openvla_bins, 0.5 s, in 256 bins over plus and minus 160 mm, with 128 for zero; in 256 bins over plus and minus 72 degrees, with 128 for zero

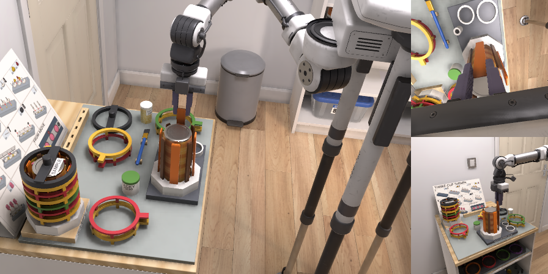R -61 -72 1285, -8 77 63, 99 12 -2, 21. Base. Camera 1005, 8 -76 -64

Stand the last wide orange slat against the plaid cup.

128 132 126 128 128 128 0 128 128 128
